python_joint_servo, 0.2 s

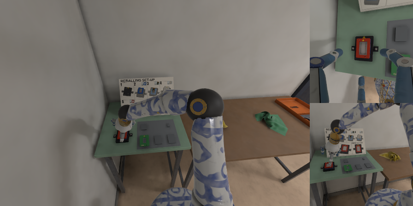R joints 8 36 55 107 121 -34 18, 521 315 118, 38 27 -88, -38 -82 -42, 100, tips 0 -58 146, 50 29 146, -51 29 146. Torso joints 522. Base. Camera 26 146 709, 78 -4 -62, -5 -100 0
arm.servo_j([0.135, 0.626, 0.966, 1.859, 2.120, -0.587, 0.313])
arm.gripper.move(0.100)
arm.move_thumb(0.000, -0.058, 0.146)
arm.move_index(0.050, 0.029, 0.146)
arm.move_middle(-0.051, 0.029, 0.146)
torso.move(0.522)
base.move(0.000, 0.000, 0.000)

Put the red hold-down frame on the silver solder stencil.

arm.servo_j([0.118, 0.460, 0.862, 2.031, 1.940, -0.344, 0.561])
arm.move_thumb(0.000, -0.059, 0.146)
arm.move_middle(-0.051, 0.029, 0.147)
